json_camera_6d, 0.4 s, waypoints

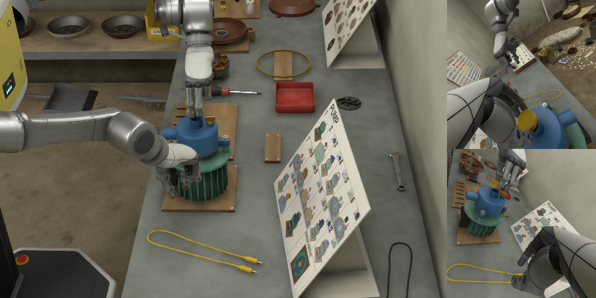R -97 86 1616, 4 80 59, 75 -42 51, 9, tips 16 32 134, 17 69 136, 7 47 81, -11 44 71. L -68 -105 1819, 5 80 59, -3 -59 81, 32, tips 15 -26 134, 26 -76 136, 7 -74 135, -12 -47 60. Base. Camera 1246, -4 -81 -59
{"right": {"position": [-0.097, 0.086, 1.616], "rotation": [-0.659, -0.425, 0.621, 0.751, -0.418, 0.511], "gripper": 0.009, "thumb": [0.016, 0.032, 0.134], "index": [0.017, 0.069, 0.136], "middle": [0.007, 0.047, 0.081], "ring": [-0.011, 0.044, 0.071]}, "left": {"position": [-0.068, -0.105, 1.819], "rotation": [-0.999, 0.053, 0.006, -0.026, -0.592, 0.806], "gripper": 0.032, "thumb": [0.015, -0.026, 0.134], "index": [0.026, -0.076, 0.136], "middle": [0.007, -0.074, 0.135], "ring": [-0.012, -0.047, 0.060]}, "base": [0.000, 0.000, 0.000]}

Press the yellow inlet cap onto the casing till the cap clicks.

{"right": {"position": [-0.097, 0.086, 1.616], "rotation": [-0.659, -0.425, 0.621, 0.751, -0.418, 0.511], "gripper": 0.009, "thumb": [0.015, 0.033, 0.134], "index": [0.016, 0.069, 0.136], "middle": [0.007, 0.047, 0.081], "ring": [-0.011, 0.044, 0.070]}, "left": {"position": [-0.065, -0.091, 1.833], "rotation": [-0.997, 0.073, 0.021, -0.025, -0.572, 0.820], "gripper": 0.017, "thumb": [0.014, -0.051, 0.127], "index": [0.024, -0.060, 0.132], "middle": [0.006, -0.062, 0.132], "ring": [-0.012, -0.047, 0.060]}, "base": [0.000, 0.000, 0.000]}
